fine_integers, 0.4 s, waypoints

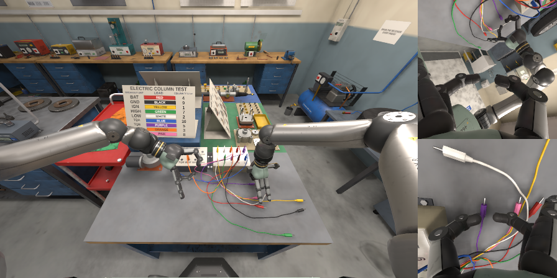R 492 -234 31, -10 -2 -99, -97 -20 10, 18, tips 0 -19 129, 23 99 132, 0 16 131, -23 102 129. L 433 42 239, -18 -82 -54, 71 -49 51, 22, tips 0 21 129, 23 -103 129, 0 -19 130, -23 -103 129. Base. Head 0 44. Camera 138 0 690, 72 0 -70, 0 -100 0
49240,-23398,3101,23709,-19348,-933,1764,0,-1887,12910,2303,9893,13244,0,1647,13054,-2303,10236,12926,43268,4150,23859,20755,7659,-6487,2235,0,2097,12871,2303,-10288,12887,0,-1908,13018,-2303,-10294,12885,0,0,0,-10,7682

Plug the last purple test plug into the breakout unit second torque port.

49643,-23723,2359,21761,-21602,-1003,1811,0,-1912,12935,2303,10193,12959,0,1639,12988,-2303,10266,12895,43243,4100,23896,20750,7676,-6509,2216,0,2085,12876,2303,-10243,12922,0,-1940,13006,-2303,-10253,12912,-6,9,1,-29,7686
